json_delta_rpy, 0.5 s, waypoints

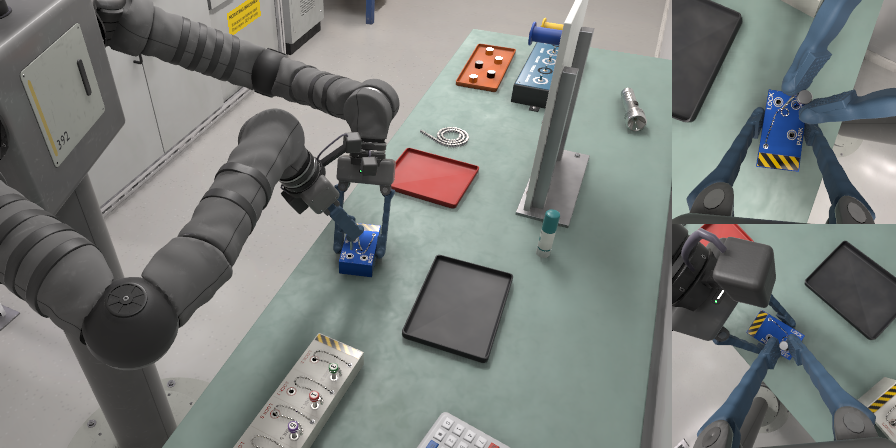R 547 -1 97, 40 30 -87, 61 -80 1, 12. L 561 28 27, -3 -50 -87, -100 5 0, 59. Camera 658 -798 792, -13 75 -65, 99 14 -3

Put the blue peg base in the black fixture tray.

{"right": {"position": {"x": -1.6, "y": -1.7, "z": 32.1}, "rotation": {"roll": 0.7, "pitch": 0.3, "yaw": 0.0}, "grip": 0.00}, "left": {"position": {"x": 0.0, "y": 0.1, "z": 32.0}, "rotation": {"roll": 0.2, "pitch": -0.2, "yaw": 0.1}, "grip": 0.40}}
